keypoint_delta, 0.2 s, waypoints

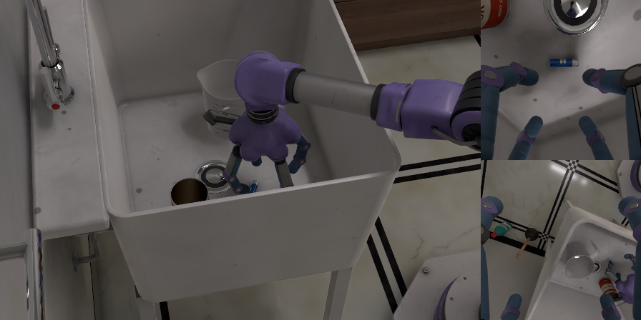R 102 840 1245, 0 100 0, -19 0 -98, 195, tips 0 -110 179, 109 0 179, 0 109 179, -109 0 179. L 64 1156 864, 10 99 -6, -44 10 89, 88, tips 0 54 179, 54 0 179, 0 -54 179, -54 0 179. Camera 1233, 0 79 62, 100 -1 0

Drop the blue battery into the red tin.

R500500500 L502520500502499509506501501t500500500i500500500m500499500r499500500
